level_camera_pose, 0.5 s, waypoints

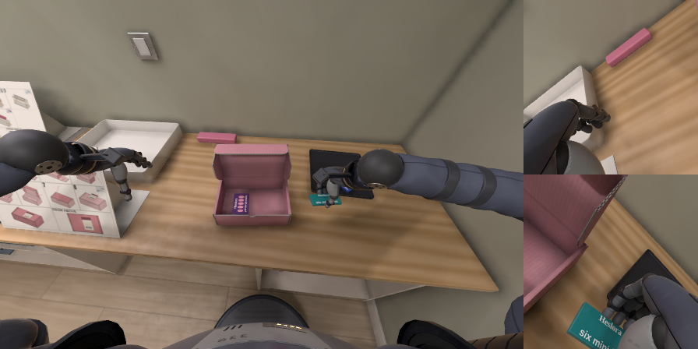R 191 445 302, -1 99 -12, -11 12 99, 35, tips 15 19 124, 21 68 125, 4 69 125, -13 68 122, -27 65 109. L -353 384 319, -1 100 0, 0 0 -100, 96, tips 15 12 123, 21 -106 124, 4 -106 125, -13 -107 121, -28 -105 102. Base. Head 0 49. Camera 1374, 0 75 66, 100 0 0
R548611326499599488489512599035t500500500i500500500m500500500r500500500l500500500 L412596330499600500500500400096t500500500i500500500m500500500r500500500l500500500 B500500500 E500500

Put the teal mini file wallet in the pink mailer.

R511610319500599513500487599020t501519496i500490497m500494498r500498499 Lm500499499
